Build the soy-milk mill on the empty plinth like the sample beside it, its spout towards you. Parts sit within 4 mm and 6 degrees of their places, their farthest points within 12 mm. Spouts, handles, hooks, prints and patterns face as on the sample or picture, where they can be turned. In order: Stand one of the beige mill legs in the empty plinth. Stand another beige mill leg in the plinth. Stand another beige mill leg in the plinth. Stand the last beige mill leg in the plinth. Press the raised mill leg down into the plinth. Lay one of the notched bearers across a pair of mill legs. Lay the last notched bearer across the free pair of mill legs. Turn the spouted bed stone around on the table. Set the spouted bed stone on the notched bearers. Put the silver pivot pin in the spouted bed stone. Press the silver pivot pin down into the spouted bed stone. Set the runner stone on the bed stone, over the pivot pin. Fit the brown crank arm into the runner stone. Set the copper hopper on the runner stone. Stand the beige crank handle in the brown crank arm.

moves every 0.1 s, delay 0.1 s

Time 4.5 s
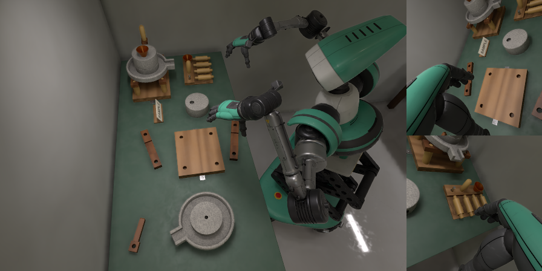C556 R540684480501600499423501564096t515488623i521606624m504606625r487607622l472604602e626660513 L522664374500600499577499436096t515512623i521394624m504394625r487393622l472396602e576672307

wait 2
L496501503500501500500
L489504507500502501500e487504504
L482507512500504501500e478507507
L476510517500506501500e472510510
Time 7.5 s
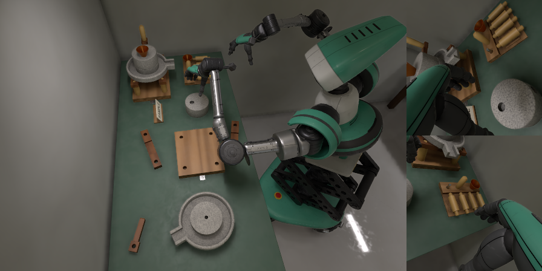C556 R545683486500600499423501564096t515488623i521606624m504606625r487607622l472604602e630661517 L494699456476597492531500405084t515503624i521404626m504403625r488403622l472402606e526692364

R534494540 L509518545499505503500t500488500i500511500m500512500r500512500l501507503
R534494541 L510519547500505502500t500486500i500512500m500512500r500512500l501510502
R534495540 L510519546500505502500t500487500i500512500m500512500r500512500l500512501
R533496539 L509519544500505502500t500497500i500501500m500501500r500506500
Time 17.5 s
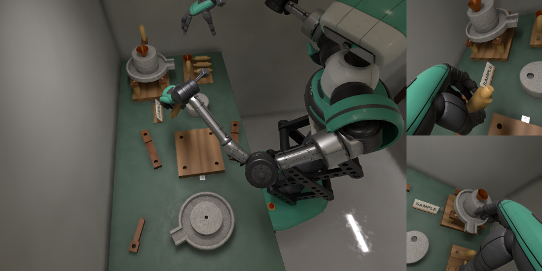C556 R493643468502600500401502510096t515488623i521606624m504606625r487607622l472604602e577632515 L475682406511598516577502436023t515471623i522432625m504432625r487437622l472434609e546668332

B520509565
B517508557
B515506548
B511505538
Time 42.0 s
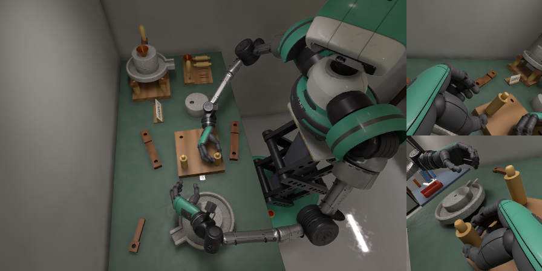C556 R515724375556540427422495437023t517530623i522568625m504567625r488562621l472565609e552680491 L487705336509545589599503488036t515479625i521428625m504428625r488427622l472425610e589694300

Rt501528489i498481494m501491496r500498500
Rt500510497i499493498m500497499r500499500
Rt500499500i500501500m500501500r500501500l500501500
Rt500499500r500502500l500502500
Rt500499500i500502500m500502500r500503500l500503500
Rt500498500i500502500m500502500r500503500l500503500
Rt499496500i500504500m500504500r500504500l500504500
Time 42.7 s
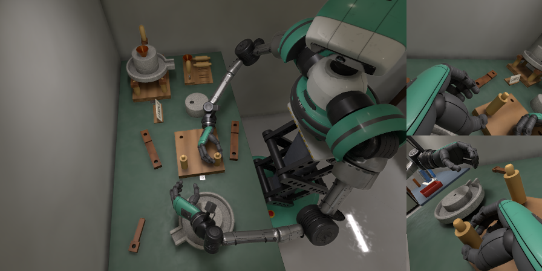C556 R515725376556540427422496438027t517528623i522571625m504569625r488564621l472567609e552681491 L487705336509545589599503488036t515479625i521428625m504428625r488427622l472425610e589694300

hold
Rt499496500i500501500m500501500r500506500l500506500
Rt499497501i499498500r500505500
hold
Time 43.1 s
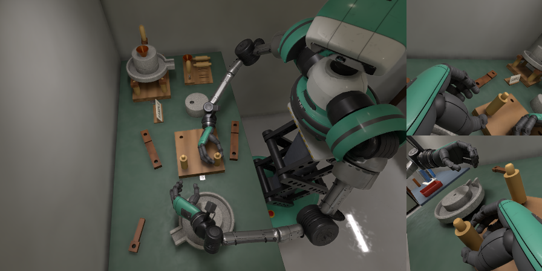C556 R516725376556540427422496438035t517524623i522574625m504573625r488569621l472572609e552681491 L487705336509545589599503488036t515479625i521428625m504428625r488427622l472425610e589694300

Rt499499501
Rl501500500
hold
Re507507499
Re514515497
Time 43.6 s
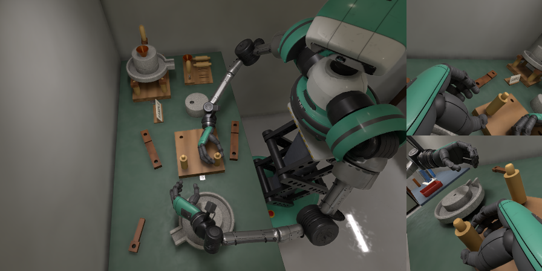C556 R515725376556540427422496437035t516522625i521572625m504572625r488572621l473575609e552681491 L487705336509545589599503488036t515479625i521428625m504428625r488427622l472425610e589694300

Re519521495
Re520523492
Re522523490
Re523524487
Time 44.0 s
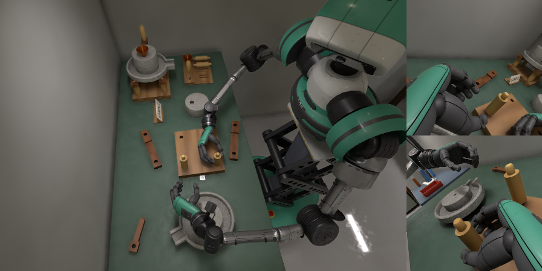C556 R515725376556540427422496438035t516522625i521572625m504572625r488572621l473575609e559688489 L487705336509545589599503488036t515479625i521428625m504428625r488427622l472425610e589694300

R501500499e524524484
R501500499e525525480
Re525524476
Re525523472
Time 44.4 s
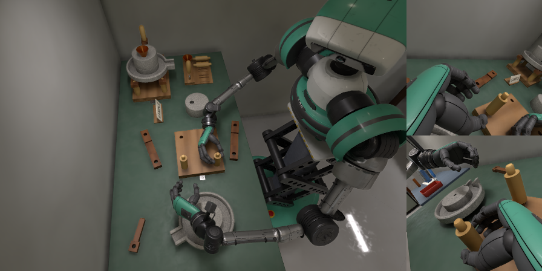C556 R515725376556540427422496438035t516522625i521572625m504572625r488572621l473575609e568698482 L487705336509545589599503488036t515479625i521428625m504428625r488427622l472425610e589694300

Re525521467
Re520516471
hold
hold
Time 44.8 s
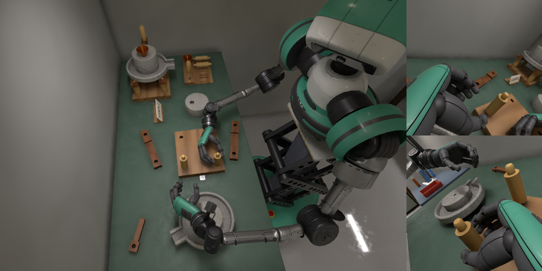C556 R515725376556540427422496438035t516522625i521572625m504572625r488572621l473575609e578706470 L487705336509545589599503488036t515479625i521428625m504428625r488427622l472425610e589694300

hold
hold
R498494503
R495488507t499498500i500502500m500502500r500502500l500501500
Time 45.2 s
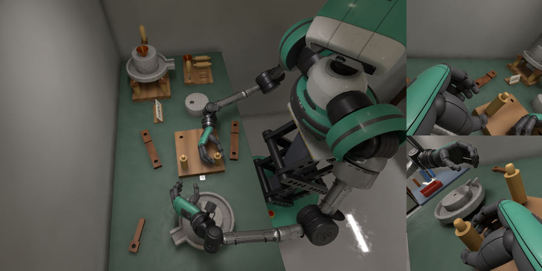C556 R515725376556540427422496438035t516522625i521572625m504572625r488572621l473575609e578707469 L487705336509545589599503488036t515479625i521428625m504428625r488427622l472425610e589694300

R492483514501502501500
R492482520502504502500
R493484528504507503500t500499500l500501500
R495488532505510503500
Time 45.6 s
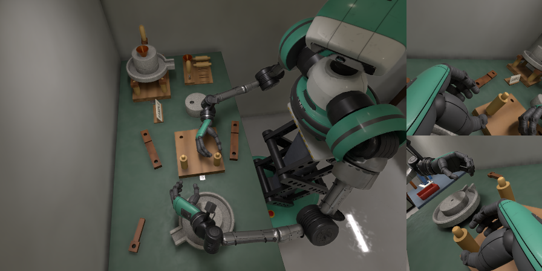C556 R512718384551544426419496442039t515520625i521574625m504574625r488574621l473576609e579704476 L487705336509545589599503488036t515479625i521428625m504428625r488427622l472425610e589694300

R496492534506512504500 L500499500500500501500
R497494534507512504500e523492523
R497495535507513504500 L500500500
R497496535507513503500
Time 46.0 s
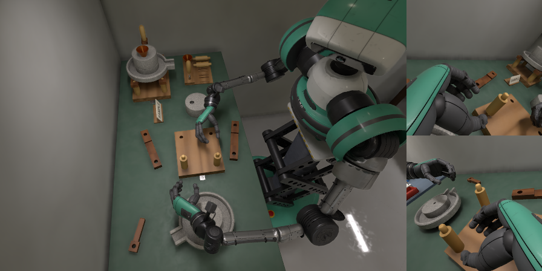C556 R510715398534553423410496457039t515520625i521574625m504574625r488574621l473576609e588701486 L487704336509545589599504488036t515479625i521428625m504428625r488427622l472425610e589694300

R498497535508513503500
R498497536508514503500
R498497536508514502500
R497497536508514502500
